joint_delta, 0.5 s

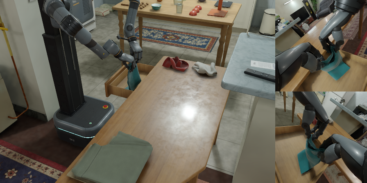R joints 77 51 -121 113 -1 -35 116, 469 -21 788, -4 14 -99, 89 46 3, 0, tips 20 44 121, 25 61 124, 6 59 124, -13 54 121. L joints 76 60 -120 117 -4 -31 114, 471 57 805, -3 -14 -99, -89 46 -4, 0, tips 15 -41 123, 24 -56 125, 6 -57 126, -13 -49 121. Torso joints 663. Base. Camera 1189 -1383 1657, -36 74 -57, 90 43 -1

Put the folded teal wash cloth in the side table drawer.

R431458542380440529502500t500522488i498482493m500491496r500500500 L421453557382430527517500t506469484i498520491m500513494r500500500
